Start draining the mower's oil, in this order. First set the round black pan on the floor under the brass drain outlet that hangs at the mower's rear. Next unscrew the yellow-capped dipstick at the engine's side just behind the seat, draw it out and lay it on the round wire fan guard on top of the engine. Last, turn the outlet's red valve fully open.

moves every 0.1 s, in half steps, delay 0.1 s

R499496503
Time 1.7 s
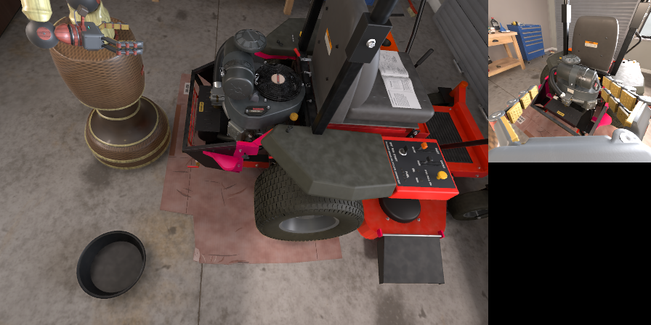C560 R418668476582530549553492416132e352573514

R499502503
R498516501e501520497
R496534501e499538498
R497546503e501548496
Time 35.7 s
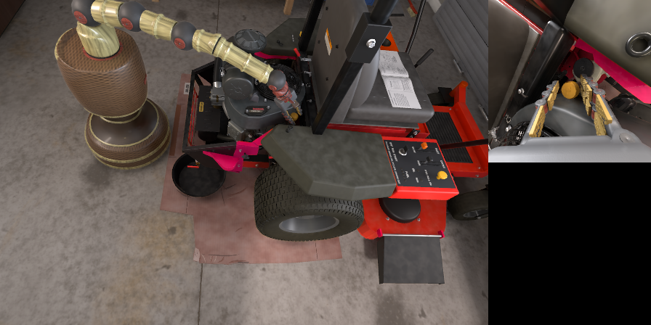C560 R590764479553585505428548450049e455685508

R492496503509514501500
hold
R493494504497498499500
R494494506484476497500
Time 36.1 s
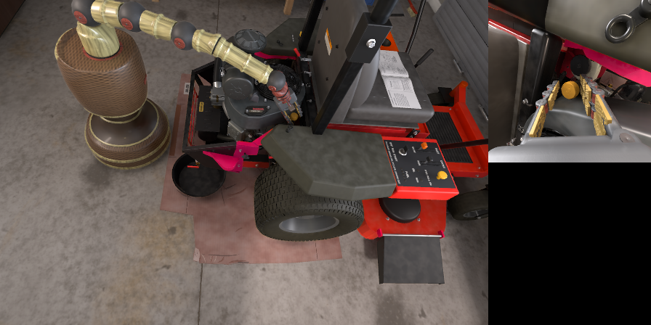C560 R590764479552585505423550461042e455684508

R498492507472454497500
R499490509466444499500
R497490509466448499507
R496492508475466500500
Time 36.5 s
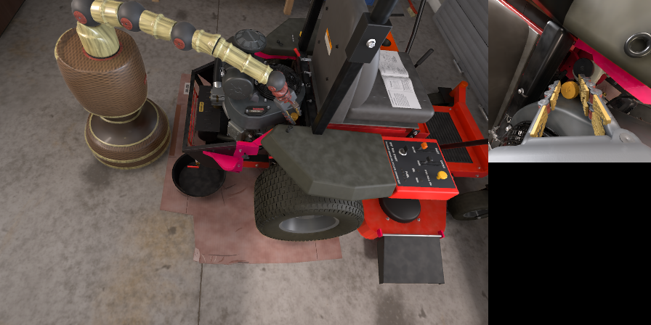C560 R591764480553584506441542431041e455686508

R494492506485484501500
hold
R493494504497502503500
R491496503509522503500
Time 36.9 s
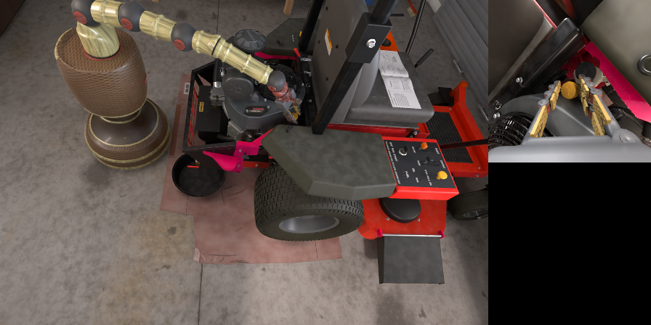C560 R591763480554584506449538423046e455687508

R487500500525544504500
R487496498533554504500
R487498498532552502480
R488498502520534502500
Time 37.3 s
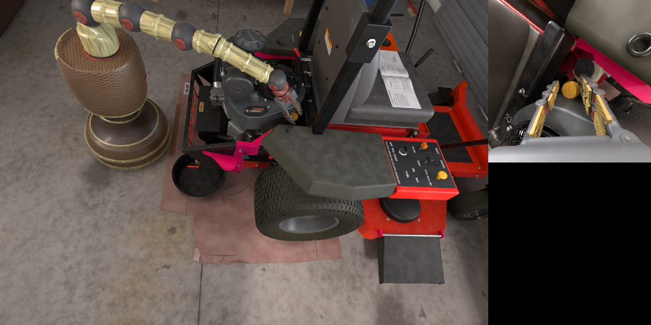C560 R590764479553585505428548449048e455685508

R492494503508514499500
R495494504502504499500
R495494504497498499500
R496492506485476499500
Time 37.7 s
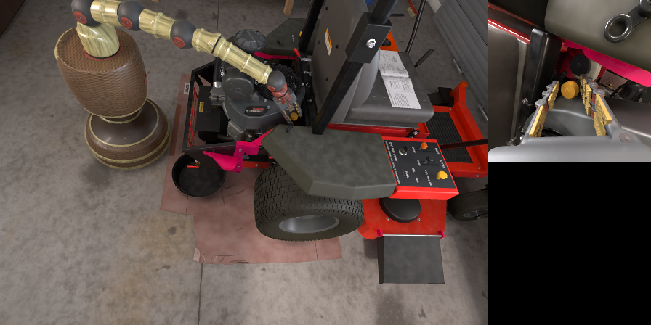C560 R590764479553585505423550461044e455683508

R498492507472454499500
R499490509466446499500
R497490509466448499507
R496492508475466500500
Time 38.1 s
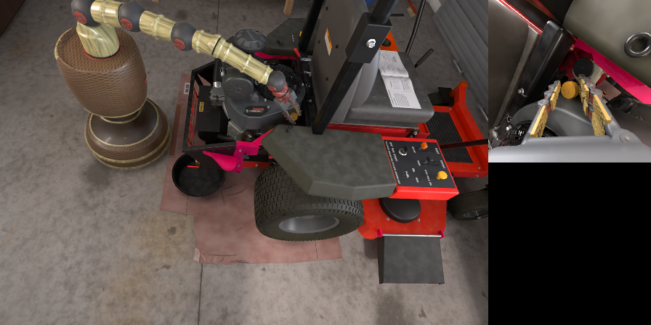C560 R590764480553584506441543432041e455687508

R494492506485484501500
R494494506
hold
hold
